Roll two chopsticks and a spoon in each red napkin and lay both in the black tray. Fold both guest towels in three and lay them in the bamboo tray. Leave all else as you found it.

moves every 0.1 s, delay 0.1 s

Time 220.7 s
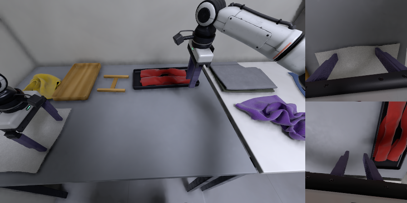C548 R541590358503600508495492600045e588535297 L399614308500600500504500400120e363539243 E500548

L500503500
L500502499500500500500
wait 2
L501502500
L503502500
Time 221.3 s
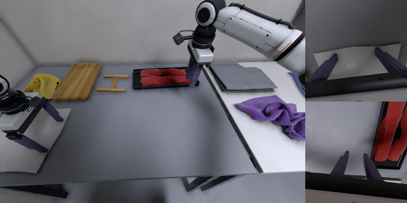C548 R541590358503600508495492600045e587535297 L399615308500600500503500400120e363540242 E500548

L507502500
L512502501
L516502502
L519502502
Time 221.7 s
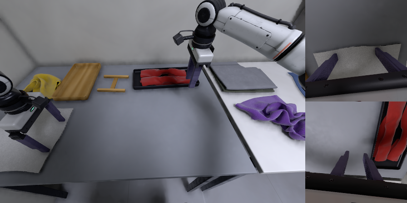C548 R541590358503600508495492600045e588535297 L403615309500600500503500400120e364540245 E500548

L522502502
L525502502
L528502503e506500518
L529502503
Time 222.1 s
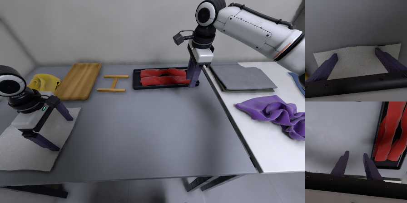C548 R541590358503600508495492600045e588535297 L412615310499600500504500400120e366541252 E500548

L529502503
L529502502
L530502502
L530502503
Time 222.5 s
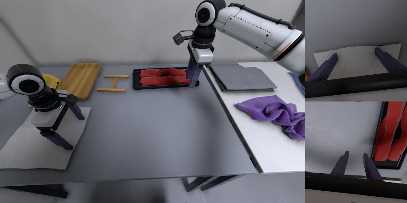C548 R541590358503600508495492600045e588535297 L423615311499600500503500400120e370542259 E500548

L529502503
L529502503
L529502503
L529502503
